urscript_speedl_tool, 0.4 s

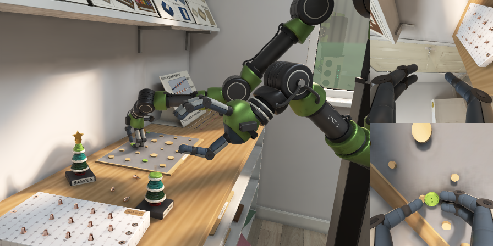R -205 450 1262, -10 99 12, 61 16 -78, 30, tips 0 -24 130, 12 23 130, -12 23 131. L 6 173 570, -96 13 -26, 13 99 3, 53, tips 0 35 145, 12 -35 146, -12 -35 146. Base. Camera 1265, 1 26 96, 100 -4 0

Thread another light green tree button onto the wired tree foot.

speedl(in_tool([0.000, -0.001, 0.001, 0.00, -0.01, 0.00]), a=5) # right
rq_move(205) # right
set_thumb([0.000, 0.012, 0.000]) # right
set_index([0.000, -0.010, 0.000]) # right
set_middle([0.000, -0.010, 0.000]) # right
speedl(in_tool([0.000, 0.000, 0.000, 0.00, 0.00, 0.00]), a=5) # left
rq_move(147) # left
set_thumb([0.000, 0.000, 0.000]) # left
set_index([0.000, 0.000, 0.000]) # left
set_middle([0.000, 0.000, 0.000]) # left
set_base([0.000, 0.000, 0.000])
